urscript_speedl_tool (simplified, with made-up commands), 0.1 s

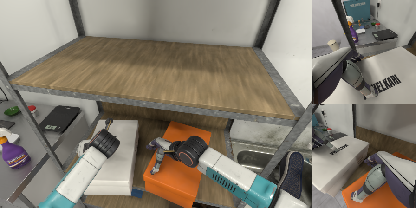R -19 590 402, -52 85 -10, -16 2 99, 93, tips 15 -11 121, 21 103 119, 4 105 123, -13 107 119, -29 104 96. L -247 594 448, 8 88 48, 100 -8 -3, 93, tips 15 12 122, 21 -104 119, 4 -105 123, -12 -106 119, -28 -102 98. Camera 721, 0 62 78, 100 0 0

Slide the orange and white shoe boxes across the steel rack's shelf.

right: speedl(in_tool([-0.026, -0.033, -0.015, -0.04, -0.01, 0.05]), a=5)
right: rq_move(0)
right: set_thumb([0.000, 0.000, 0.000])
right: set_index([0.000, 0.000, 0.000])
right: set_middle([0.000, 0.000, 0.000])
right: set_ring([0.000, 0.000, 0.000])
right: set_little([-0.001, -0.018, 0.008])
left: speedl(in_tool([-0.091, 0.045, -0.057, 0.07, -0.06, -0.17]), a=5)
left: rq_move(18)
left: set_thumb([-0.008, -0.014, 0.000])
left: set_index([0.000, 0.000, 0.000])
left: set_middle([0.000, 0.000, 0.000])
left: set_ring([0.000, 0.000, 0.000])
left: set_little([0.000, 0.000, 0.000])
